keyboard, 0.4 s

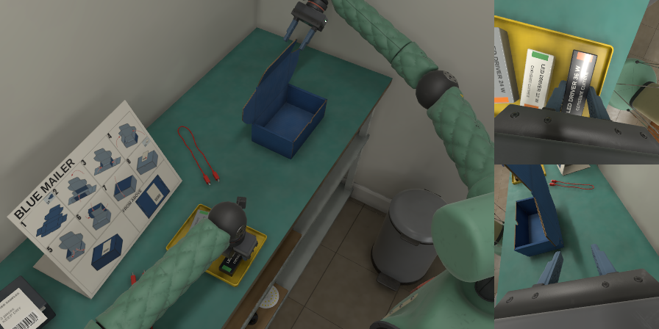R 167 957 1342, -50 68 -54, -78 -9 62, 54. L -14 1107 631, 11 98 18, 87 0 -50, 39. Base. Camera 1127, 1 77 64, 100 -1 0

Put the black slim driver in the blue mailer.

R> r1 s1 L> d1 r71 w4 q2 x10
